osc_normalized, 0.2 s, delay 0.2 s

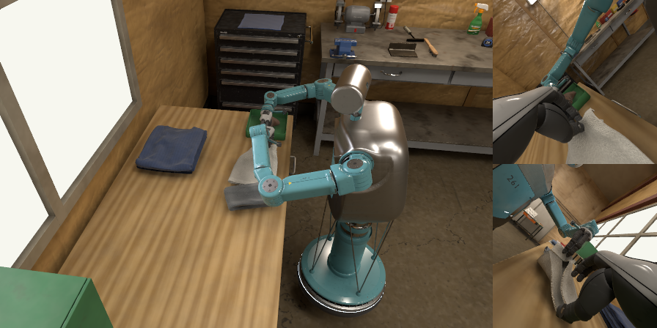R 489 -218 896, 5 59 -81, 7 80 59, 59, tips 15 10 124, 22 84 126, 4 84 125. L 448 -107 934, -2 -24 -97, 8 97 -24, 0, tips 16 -42 123, 21 -57 126, 4 -53 124. Base. Camera 299 1286 1979, 14 -76 -64, -98 -19 1

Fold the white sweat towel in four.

[0.000, 0.000, 0.000, 0.000, 0.000, 0.000, -0.23, 0.000, 0.000, 0.000, 0.000, 0.000, 0.000, 0.000, 0.000, 0.000, 0.001, -0.026, -0.044, 0.028, -0.006, -0.013, 1.00, 0.000, 0.000, 0.000, 0.000, 0.000, 0.000, 0.000, 0.000, 0.000, 0.000, 0.000, 0.000]
